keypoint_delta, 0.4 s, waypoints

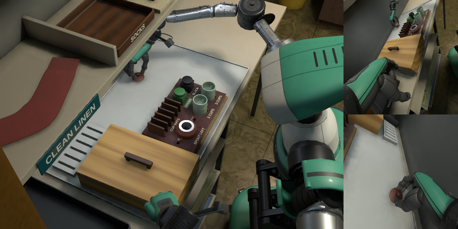R -128 1028 1103, -2 100 0, -84 -2 -55, 23, tips 15 28 124, 24 66 125, 6 66 126, -10 40 66, -21 39 59. L -3 909 434, 1 100 0, 34 0 -94, 48, tips 15 -4 124, 15 -89 125, 6 -44 74, -10 -40 66, -22 -39 60. Base. Camera 1866, 0 76 65, 100 0 0

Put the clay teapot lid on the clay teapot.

R500500500492501495508501505t500504500i500496500m500494499r500500500l500500500 L500500500499500504502500496t500500500i500500500m500500500r500500500l500500500 B500500500
